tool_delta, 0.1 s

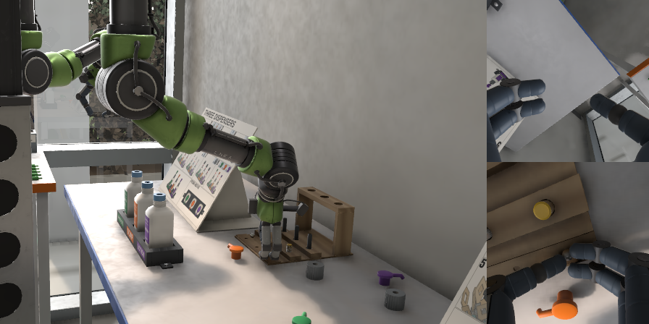R 74 458 1186, 0 100 0, 14 0 -99, 2, tips 0 -10 129, 12 10 131, -12 7 130. L -406 222 1617, 0 100 0, -90 0 43, 45, tips 0 32 130, 12 -31 131, -12 -31 131. Base. Camera 464, 1 20 98, 100 -5 0

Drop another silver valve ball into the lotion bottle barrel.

R500500492500500500498t500502500i500497499m500500500 L500500500500500500499t500500500i500500499m500500499 B500500500
